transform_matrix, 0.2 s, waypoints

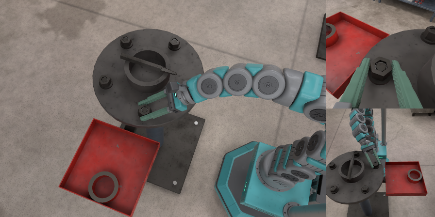R 607 89 888, 73 42 -53, 50 -87 0, 39. Camera 435 361 1666, 14 -36 -92, -93 -36 -1
matrix: 0.460 0.500 0.734 0.607 0.267 -0.866 0.422 0.089 0.847 0.002 -0.531 0.888; gripper: 0.039

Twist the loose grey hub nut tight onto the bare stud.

matrix: 0.458 0.500 0.735 0.607 0.266 -0.866 0.423 0.089 0.848 0.002 -0.530 0.888; gripper: 0.000
